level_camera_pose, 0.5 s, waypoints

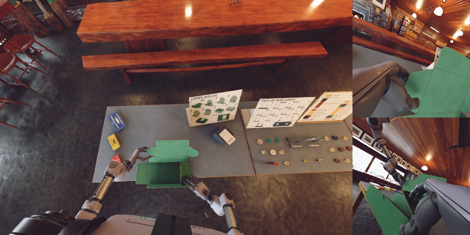R 87 934 -136, -66 69 30, -45 -68 58, 65, tips 15 7 124, 24 86 125, 5 87 125, -14 87 122, -36 87 109. L -192 880 69, 86 49 8, 11 -3 -99, 28, tips 15 -25 125, 23 -71 126, 5 -65 125, -12 -65 122, -33 -69 110. Base. Head 8 68. Camera 1829, 0 93 37, 100 0 0
R522734216434569530455432558065t500500500i500500500m500500500r500500500l500500500 L452720267586549508511497401028t500500500i500500500m500500500r500500500l500500500 B500500500 E500500

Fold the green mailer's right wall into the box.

R522734216434569530455432558064i500497500l500499500 L452717264589546503507493400019t500491500i500499500r501510500l502511500 E499500
